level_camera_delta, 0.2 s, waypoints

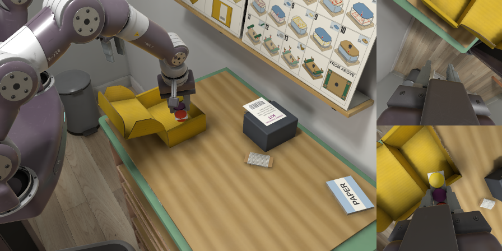R -66 673 837, 0 97 24, 99 -4 14, 35. L -278 628 1068, 1 100 0, -57 0 -82, 41. Base. Camera 814, -4 67 74, 100 6 0

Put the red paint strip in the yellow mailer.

R440501580499475503494 L500500500500499500500 B500500500
